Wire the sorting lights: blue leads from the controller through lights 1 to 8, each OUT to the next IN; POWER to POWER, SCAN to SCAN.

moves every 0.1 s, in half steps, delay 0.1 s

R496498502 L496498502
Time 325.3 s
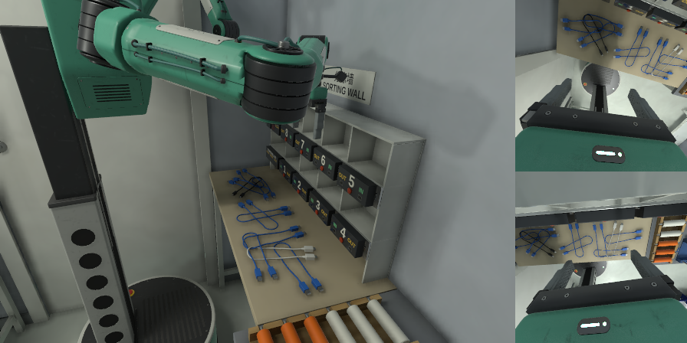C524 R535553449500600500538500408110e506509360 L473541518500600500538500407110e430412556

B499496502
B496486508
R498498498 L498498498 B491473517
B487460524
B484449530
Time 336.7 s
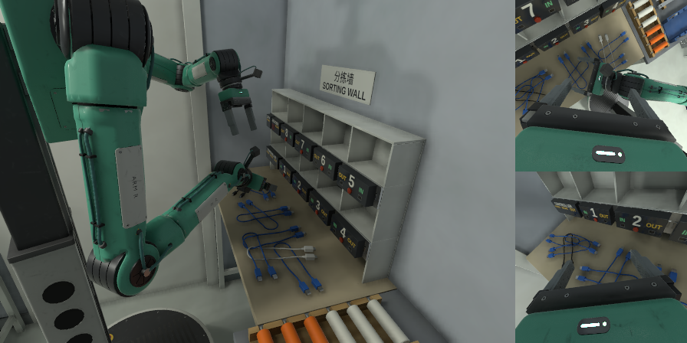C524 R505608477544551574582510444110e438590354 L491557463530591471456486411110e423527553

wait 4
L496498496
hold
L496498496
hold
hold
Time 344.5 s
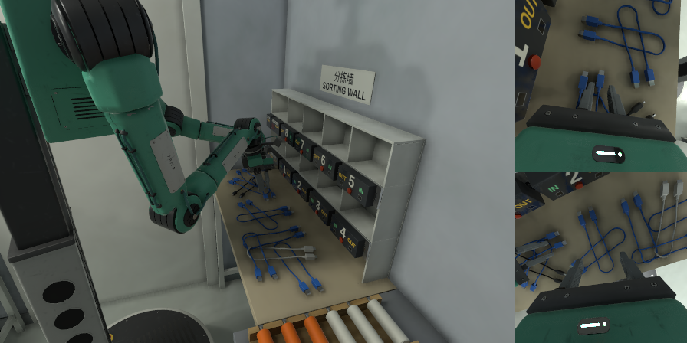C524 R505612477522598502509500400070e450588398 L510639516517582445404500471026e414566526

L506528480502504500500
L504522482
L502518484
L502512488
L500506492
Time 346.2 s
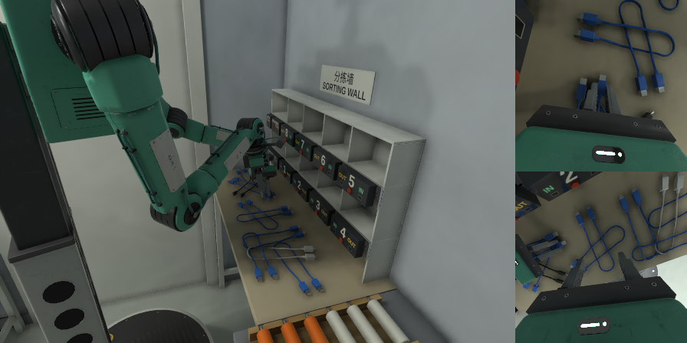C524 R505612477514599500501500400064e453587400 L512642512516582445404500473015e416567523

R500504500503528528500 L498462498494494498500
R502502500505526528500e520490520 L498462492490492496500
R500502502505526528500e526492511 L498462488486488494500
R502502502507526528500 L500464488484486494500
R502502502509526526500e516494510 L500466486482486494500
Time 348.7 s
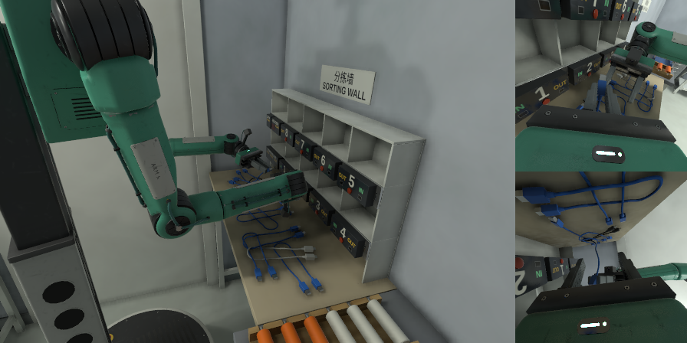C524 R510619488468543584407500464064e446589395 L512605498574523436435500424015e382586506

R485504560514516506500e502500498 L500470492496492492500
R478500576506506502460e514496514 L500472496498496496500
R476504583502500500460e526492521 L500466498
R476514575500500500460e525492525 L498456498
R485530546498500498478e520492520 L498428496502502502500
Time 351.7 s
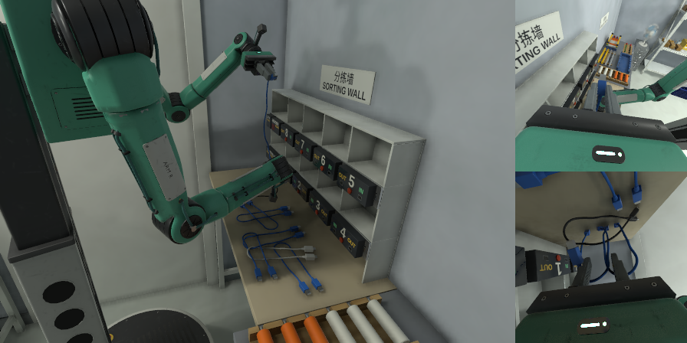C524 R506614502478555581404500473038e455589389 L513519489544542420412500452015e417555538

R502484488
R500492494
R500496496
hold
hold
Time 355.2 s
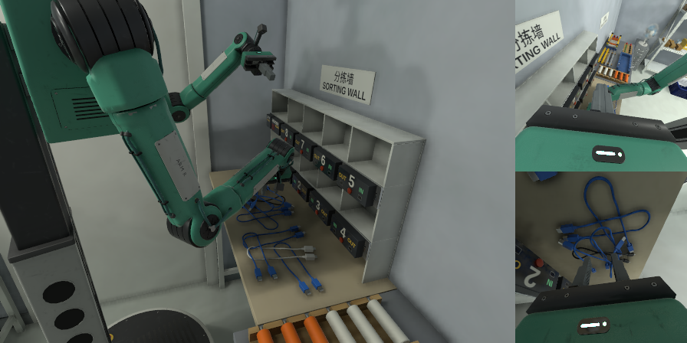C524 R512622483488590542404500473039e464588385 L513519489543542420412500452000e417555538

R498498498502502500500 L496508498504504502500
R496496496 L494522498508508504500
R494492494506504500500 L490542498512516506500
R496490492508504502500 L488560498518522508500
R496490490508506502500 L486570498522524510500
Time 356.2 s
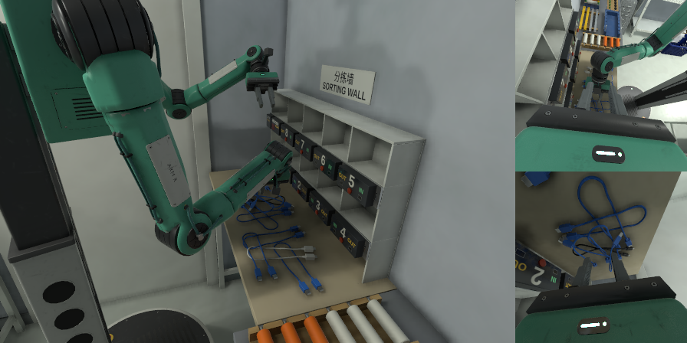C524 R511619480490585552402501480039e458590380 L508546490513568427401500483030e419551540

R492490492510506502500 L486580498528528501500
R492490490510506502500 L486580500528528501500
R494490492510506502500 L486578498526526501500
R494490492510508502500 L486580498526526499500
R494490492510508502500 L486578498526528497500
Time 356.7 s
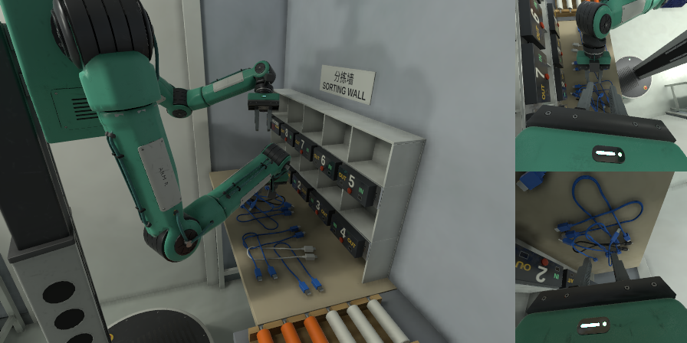C524 R509617478492580560401500486039e452591377 L505568489496583445400500508030e421551539

R494490492510506502500 L486576500528528495500
R494490490510506502500 L484576500528528493500
R494490490510506500500 L484576500526528491500
R492490492510506500500 L484574498524528491500
R494490492510506500500 L484572500524526491500
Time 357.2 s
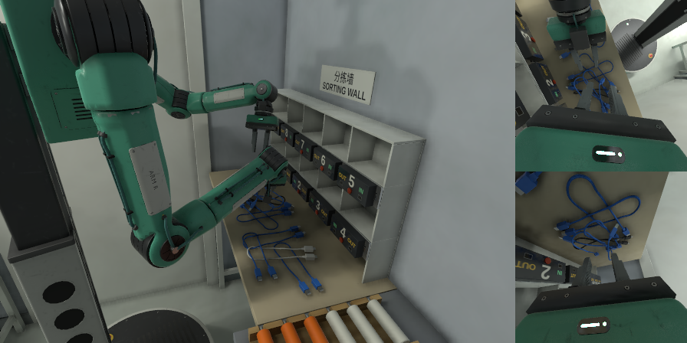C524 R508615476495574567400500492039e446591373 L502589490489594468406500533030e421552538

R494490492508506502500 L486570500524526489500
R494490492508506502500 L486570500524528487500
R494490492510506500500 L486568500524528487500
R494492490510508500500 L486568500522528486500
R494490492510508500500 L486568500520526486500
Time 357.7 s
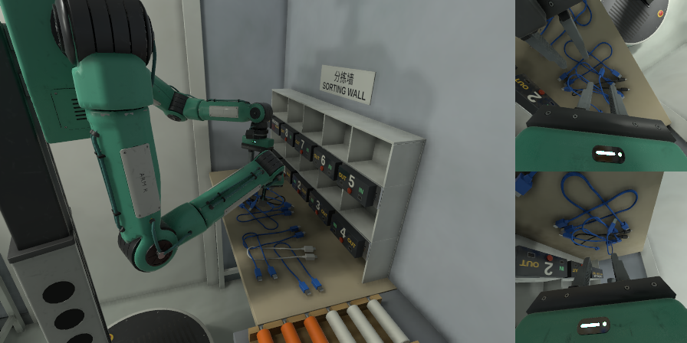C524 R507613474498568573400500498039e440592371 L499608490494599491417500555030e418555537

R492488490510506500500 L486570500518524486500
R492484488514508500500 L490572502514518488500
R490484486516510500500 L492570500510512492500
R490486488512508500500 L496552500
R494488492508506500500 L498532498
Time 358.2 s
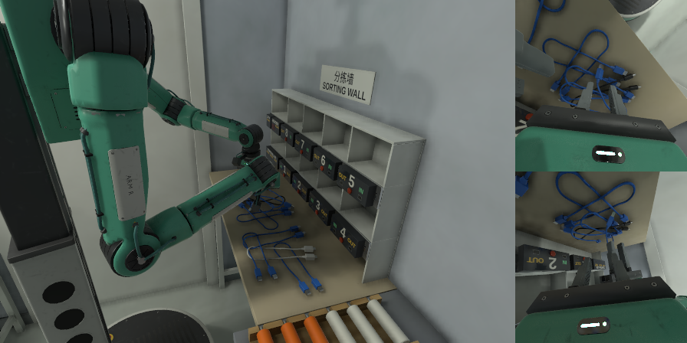C524 R505610471504560580400500506039e432591367 L496626490504600504427500569030e415559535

R498494496 L500516500500500500500
R498498498 L500506500
R498498498502500500500 L500500500
hold
hold
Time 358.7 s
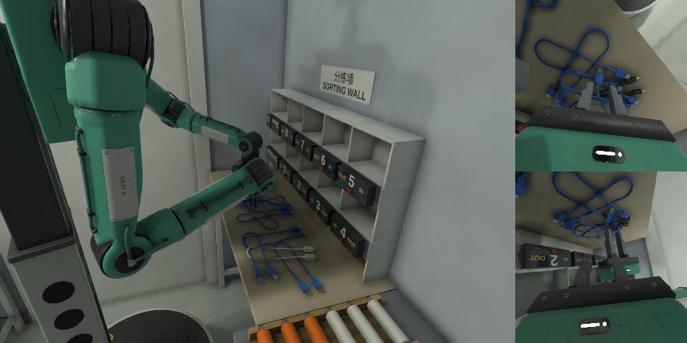C524 R505608470506557582400500508039e430591367 L497630490504600504427500569030e415560534

L498498498
hold
R498498500
R498498502 L498498500
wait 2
L498500500
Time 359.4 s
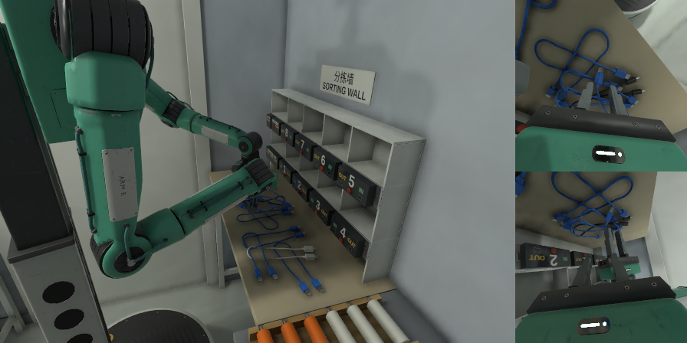C524 R505608471506557582400500508039e430591367 L496630490504600504427500569030e415560534

hold
hold
L498500500498504496500
L498502500494508492500
L498504502490514488500
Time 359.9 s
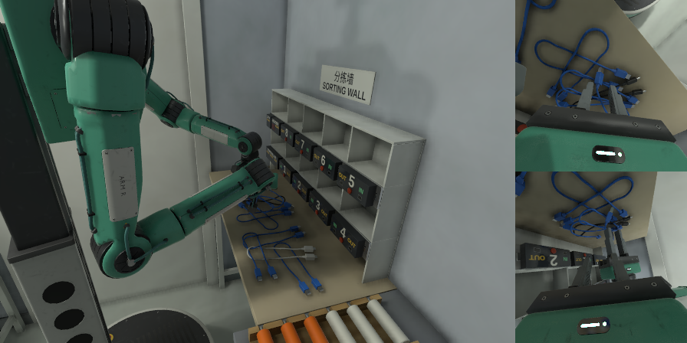C524 R505608471506557582400500508039e430591367 L496631490506600502429503570030e413560535

L498508502488520484500
L498510502486526480500
L498512500483528476500
L498510502481526476500
L498510502481526476500
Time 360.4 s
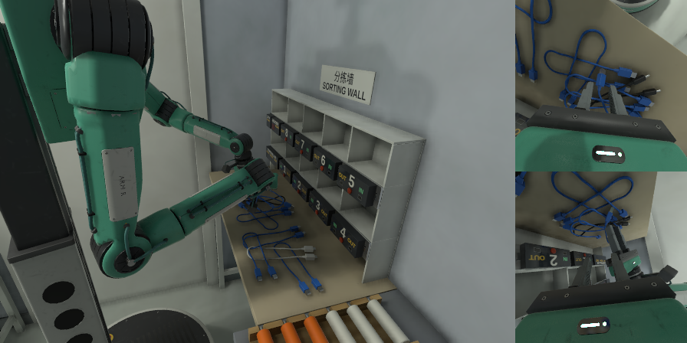C524 R505608471506557582400500508039e430591367 L496633491522596486448524582030e403560541

L496510500481528476500
L496510500484526478500
L498506500486524480500
L500508496488520482500
L502516494492512490500
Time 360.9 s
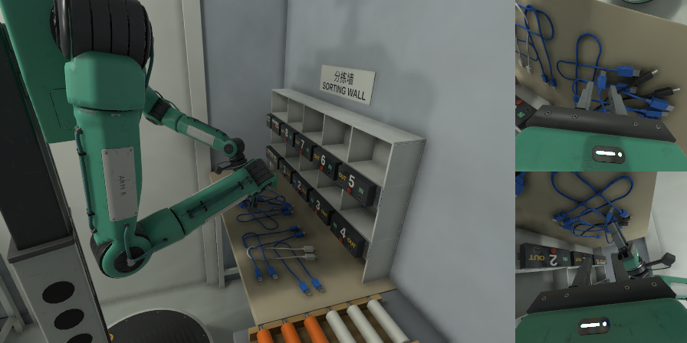C524 R505608471506557582400500508039e430591367 L496636491534587466474544586030e395560544

L506522490496506496500
L510522490
L510520490
L506510494
hold
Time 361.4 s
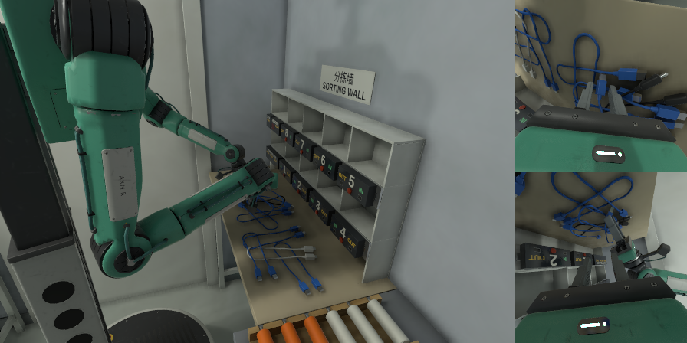C524 R505608471506557582400500508039e430591367 L498641490535586463477546586030e397562542

L498502498500500500470
hold
hold
hold
R498498498
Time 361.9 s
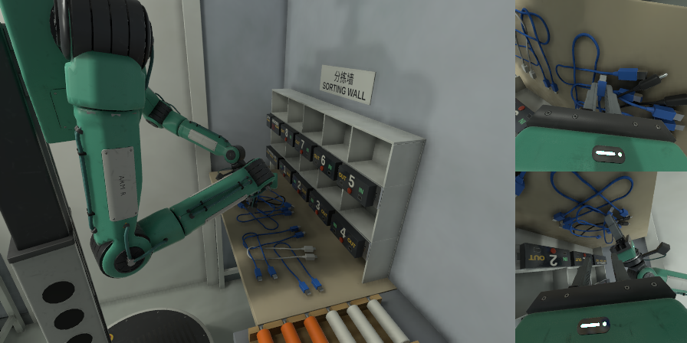C524 R505608471506557582400500508039e430591367 L498641490535586463477546586015e397562541

hold
hold
L500496500
R498500496 L502484500
R496500492 L506470502500498502500
L512452498496490510500
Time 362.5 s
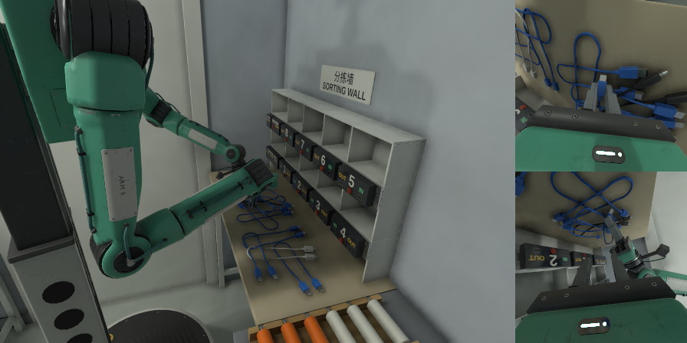C524 R504609470506557582400500508039e430591366 L499639490535586463476546586015e398561542

R498500496 L514438490494482520500
L518430484493478526500
L520428484493476528500
R500498496 L520426484491476528500
L520424484491476528500
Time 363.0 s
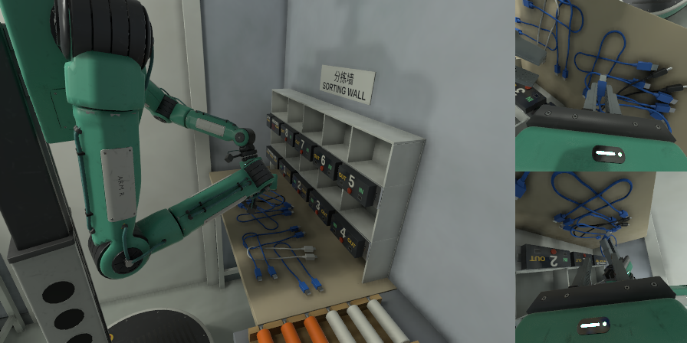C524 R504609470506557582400500508039e430591366 L504621487522590463451543576015e407556543

L520424484491476530500
L520422482489478530500
R498498498 L518424484489478530500
L520422484487478530500
L520422484487480528500
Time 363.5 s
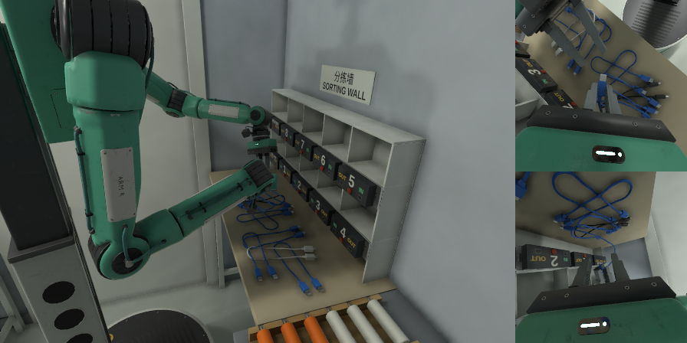C524 R504609470506557582400500508039e430591366 L509601483506590457426533559015e419549541

L520422484487480528500
R498498498 L522420482485482528500
L520420484483480528500
L510422494481478524500
R498498500 L498424504480476520500
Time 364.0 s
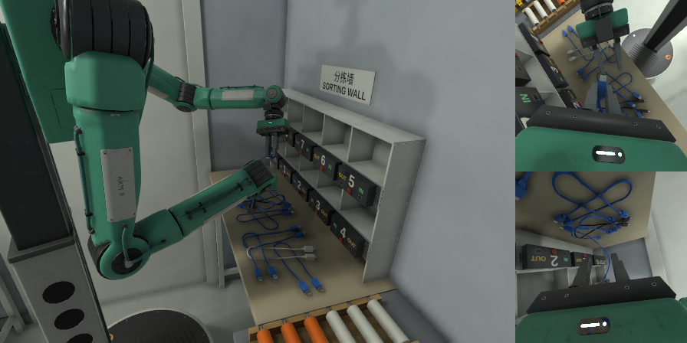C524 R504609469506557582400499508039e429591366 L514581479493582444410519540015e429544538

R498496502 L490426512478474518500e490488518
R498496504 L488426512476474517500
L488424512476474515500
L488424510474474515500
R500498500 L488424510472474513500
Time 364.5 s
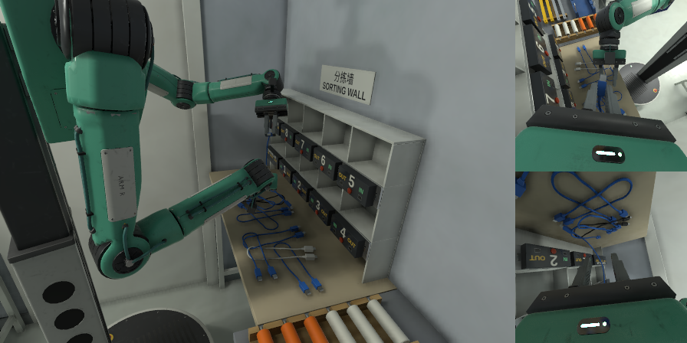C524 R504608470506557582400500508039e430591366 L512562483497568427402511514015e424542543

R500498502 L488424510472476513500
L488424510472476511500
R498500504 L490422512472476509500e470502519
R498500506 L490414510474476507500
R500500510 L490404508476480505500
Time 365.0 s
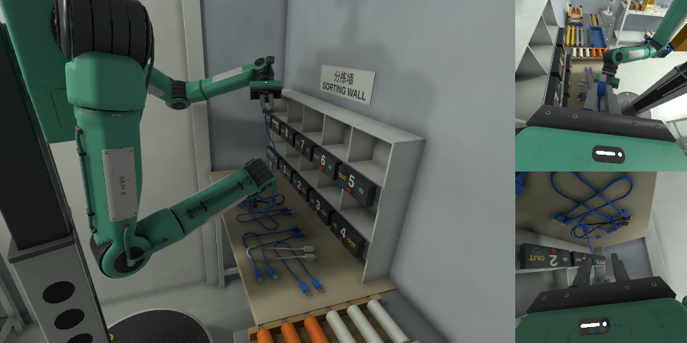C524 R504609471506557582400500508039e430591367 L509541486510548413401502490015e416543548

R500502518 L492400504484488502500
R501504528 L496406500
R501504534e515502524 L500428498
R503504536 L500454496
R503504536 L500476496
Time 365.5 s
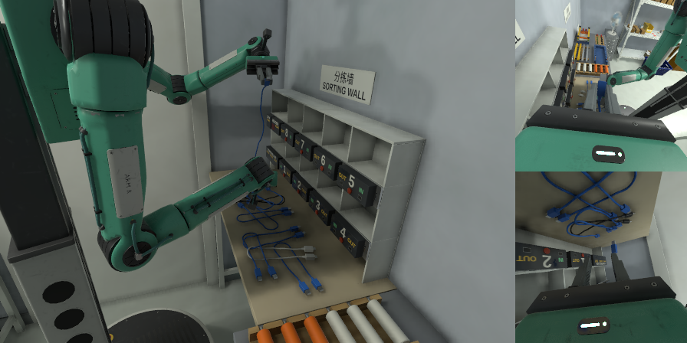C524 R505610479506557582400500508039e433591373 L509521487514542410401500485015e418538550

R501502538 L498486498
R499500540
R499502540
R503504538500500498500
R503504538
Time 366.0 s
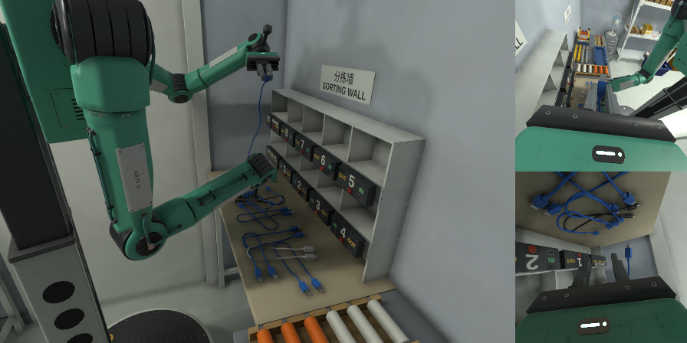C524 R506611490506557582400500507039e435591381 L508520487514542410401500485015e419538551

R501502532
R501500524
R498500512
R500498506
hold
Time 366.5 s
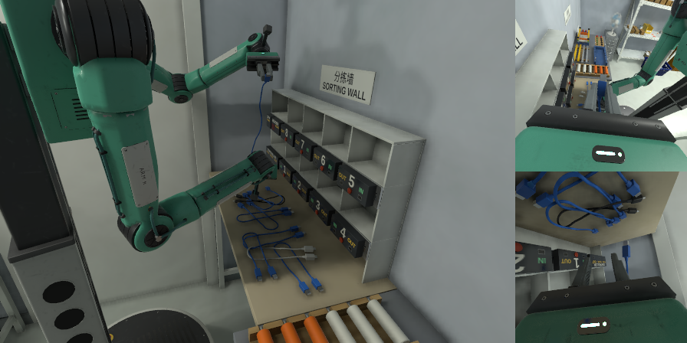C524 R506612496506557582400500507039e436590386 L508520487514542410401500485015e419538551

hold
hold
hold
hold
R498498496 L498498496
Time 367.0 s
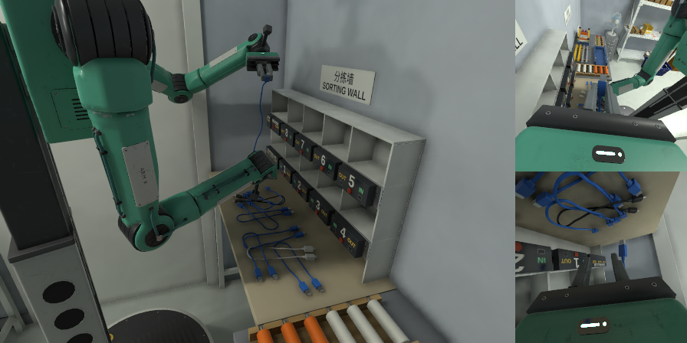C524 R506612496506557582400500507039e436590386 L508520487514542410401500485015e419538551

hold
hold
R500498498 L500498496
hold
hold
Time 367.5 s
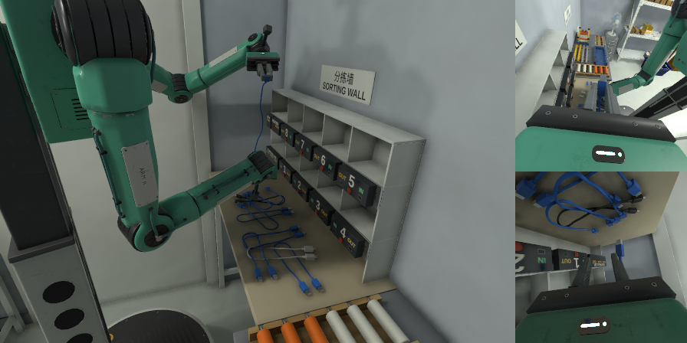C524 R506612496506557582400500507039e436590386 L509520487514542410401500485015e419538550

hold
hold
hold
hold
hold
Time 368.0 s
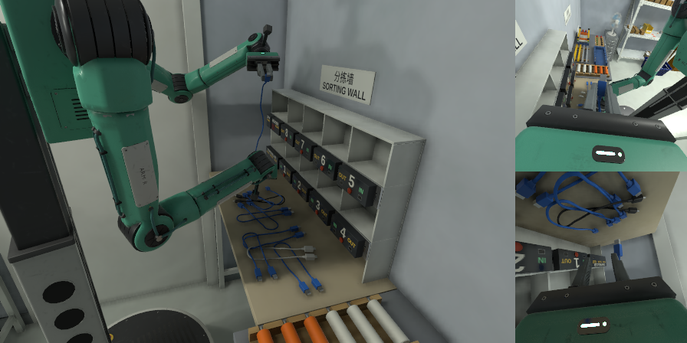C524 R506612496506557582400500507039e436590386 L509520487514542410401500485015e419538550

hold
hold
hold
hold
hold
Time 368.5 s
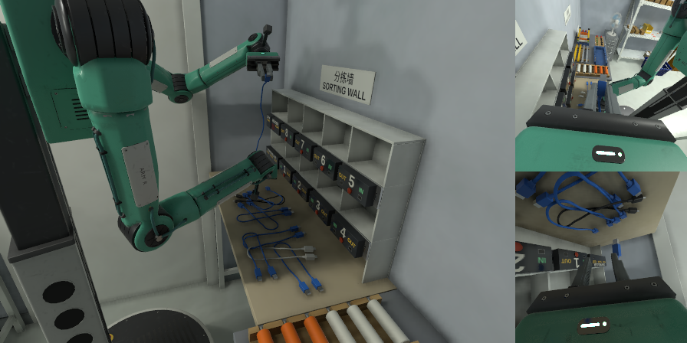C524 R506612496506557582400500507039e436590386 L509520487514542410401500485015e419538550

hold
hold
hold
hold
hold
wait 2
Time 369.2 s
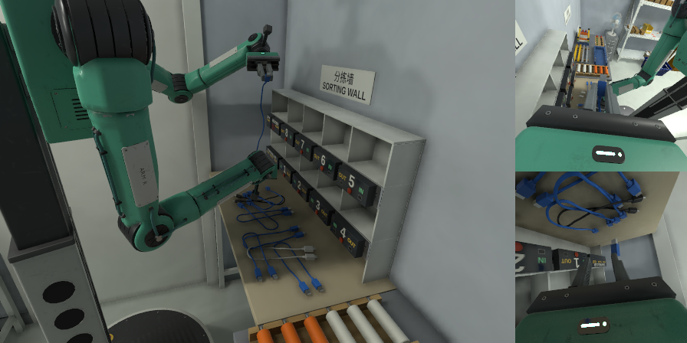C524 R506612496506557582400500507039e436590386 L509520487514542410401500485015e419538550

R496498498500496500500
R494498500500490500500
R488498502500480500500
R484498504500472500500
R482498504500468500500
R482496504500470500500
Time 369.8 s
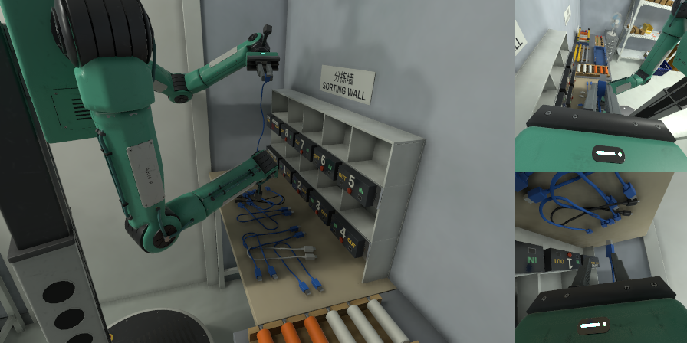C524 R504612497493557582400500492039e445591384 L509520487514542410401500485015e419538550

R486498502500478500500
R490498502500486500500
R494498500500492502500
hold
hold
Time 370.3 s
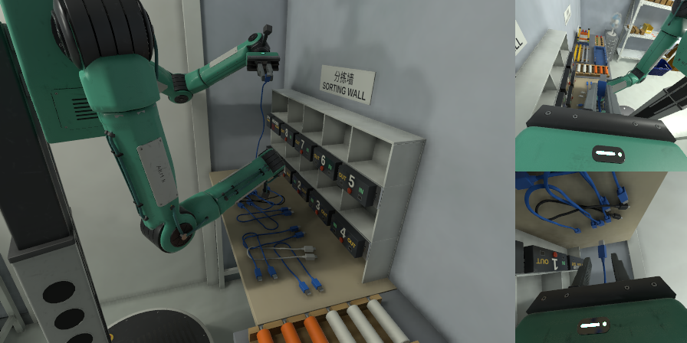C524 R501611498481557580403500477039e450590385 L509520487514542410401500485015e419538550

hold
hold
R498500500502496500500
R498502502502492500500
R498506504504484504500
R498510506506478506500
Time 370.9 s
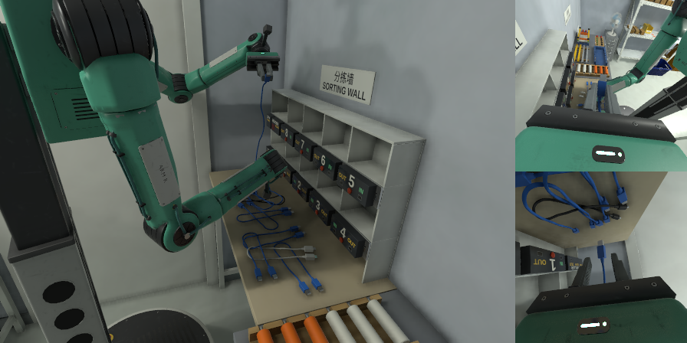C524 R501612499475556579404499471039e453590385 L508520487514542410401500485015e419538550

R498512508506474506500
R494512510506474506500
R490512516504482504500
R488512520502490502500
R486510522
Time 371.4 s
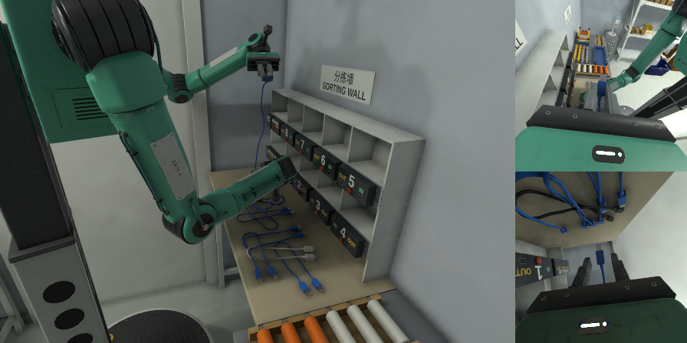C524 R499616503459551576411497454039e461588390 L509520487514542410401500485015e419538550

R486508518
R492502510
hold
R500498498
R500500498500500500462
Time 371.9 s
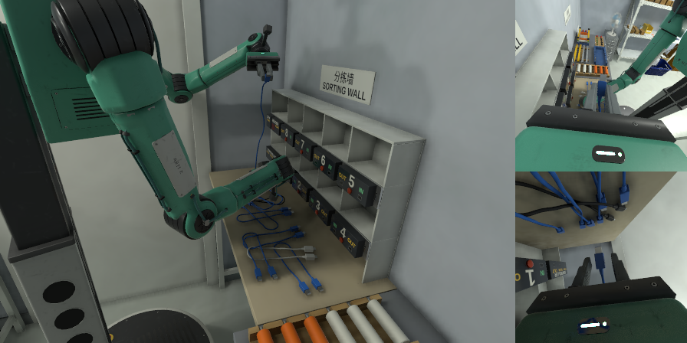C524 R498617506459551575412497453039e460587392 L509520487514542410401500485015e419538550

hold
R498498498
hold
hold
hold
Le506510490
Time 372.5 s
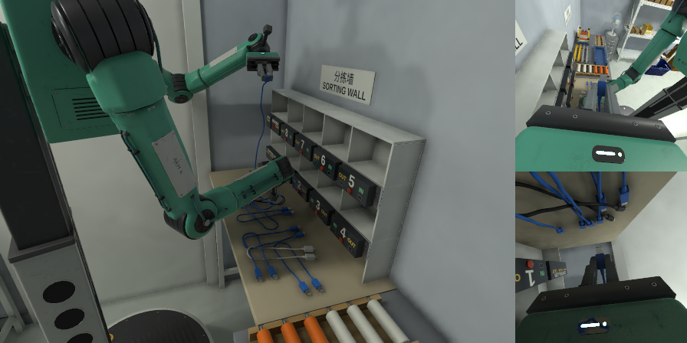C524 R498617506458551575412497453015e460587393 L509520487514542410401500485015e419538550

L498498496e515534468
Le525550447
Le531556435
Le533552429
L498498496e534546425
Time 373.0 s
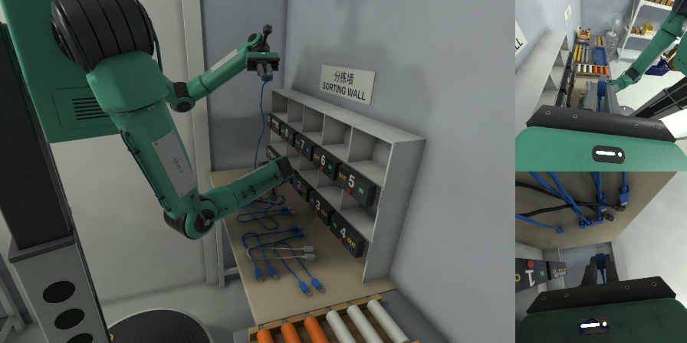C524 R498617506458551575412497453015e460588393 L508520487514542410401500485015e424549538

L498496496e538538423
Le540532421
Le537524429
hold
hold
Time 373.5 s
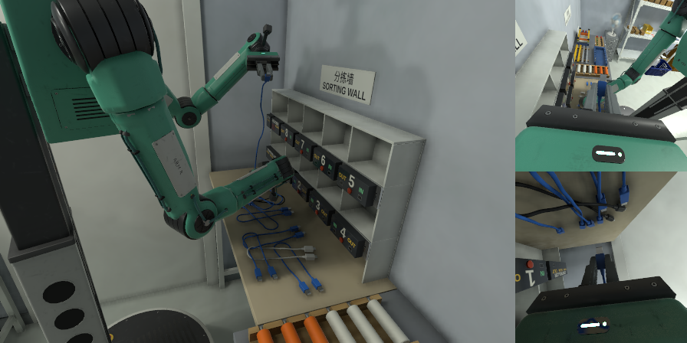C524 R498617506458551575412497453015e460588393 L509520487514542410401500485015e432557520

hold
R498498498498496498500 L496508504502496500500
R500496496494492496500 L496522510504488500500e474508519
R500496494486488490500 L496542522506478502500e445514543
R498494494480482486500 L495560534510472504500e425516558
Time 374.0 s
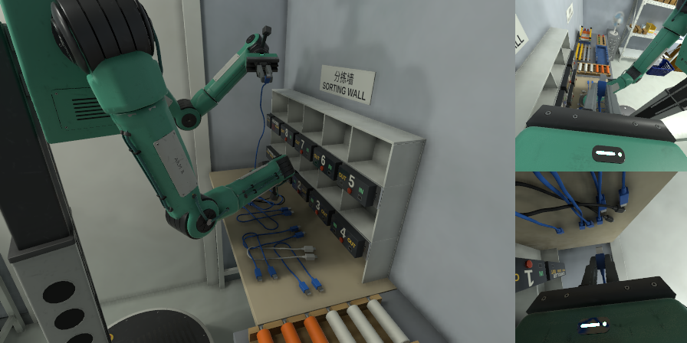C524 R498617505457554572413497450015e464586393 L509523489519544412402500479015e426559525

R498494494478478484500 L491572542512466504500e421524544
R500492494478476484500 L491578544512464504500
R500494492478476482500 L493578542512462506500
R500494492480476480500 L495578542512462508500
R502494492480476480500 L495580542512462508500
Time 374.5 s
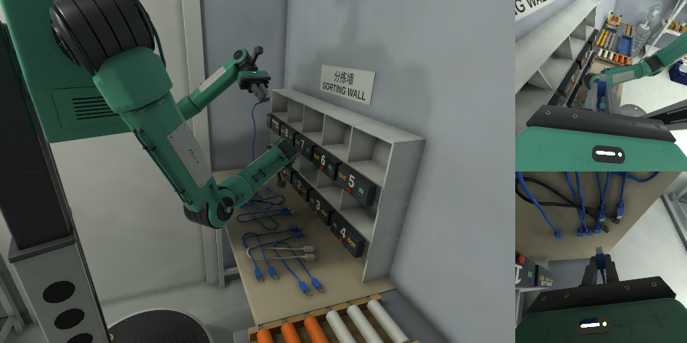C524 R498616504454573550425498434015e475582398 L507542500542553427414499449015e406567531

R502494492480478480500 L495580544512462508500
R500492492482478478500 L493580544512462510500
R500492492481476476500 L493578542510462510500
R500492492483476476500e534476521 L493578542510462510500e458524481
R500494492483476476500 L495578540510464512500
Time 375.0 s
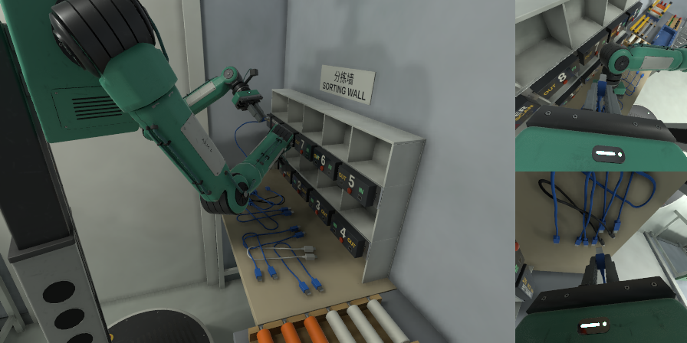C524 R498615503462588527440498420015e483577403 L506564512559564450436499423015e391574529

R500494492485476476500 L495578540508464512500
R502494494485476476500 L495578542508462512500
R500494494487476474500 L493578542506462514500
R502494494489476474500 L493576540506462514500
R504496496489474472500 L493578534504462514500e489520468
